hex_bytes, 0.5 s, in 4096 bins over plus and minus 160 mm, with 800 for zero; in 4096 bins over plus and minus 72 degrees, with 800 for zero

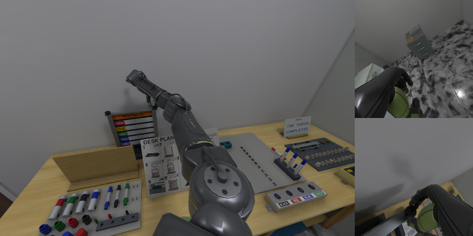R -144 353 719, 1 100 0, 65 -1 76, 22, tips 15 28 124, 23 66 125, 7 65 125, -10 43 56, -22 42 51. L -683 329 -409, 3 100 2, 90 -4 43, 19, tips 17 -23 106, 17 -71 108, 6 -44 74, -10 -40 66, -21 -39 60. Base. Head -66 31. Camera 680, 0 52 85, 100 0 0

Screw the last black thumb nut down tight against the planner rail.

8068037FF8007FF80FA607DA69685F80F8DC8298068E48398037FC8137FB7F380D800800800800800800CBD800800800800800800800800800800800800800800800800800800800800
